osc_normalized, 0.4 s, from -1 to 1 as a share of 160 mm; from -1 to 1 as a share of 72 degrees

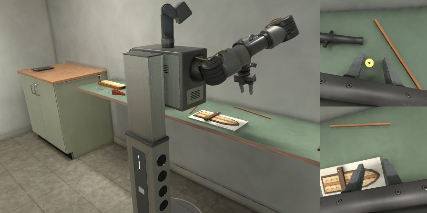R 493 -190 205, 38 2 -92, 7 -100 0, 42. L 533 309 54, 62 -21 -76, -33 -95 0, 42. Base. Camera -844 -924 651, 63 70 -34, 74 -68 -4

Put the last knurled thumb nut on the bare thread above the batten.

[0.000, 0.000, 0.000, 0.000, 0.000, 0.000, 0.23, 0.014, 0.026, -0.142, 0.000, 0.000, 0.000, 0.24, 0.000, 0.000, 0.000]
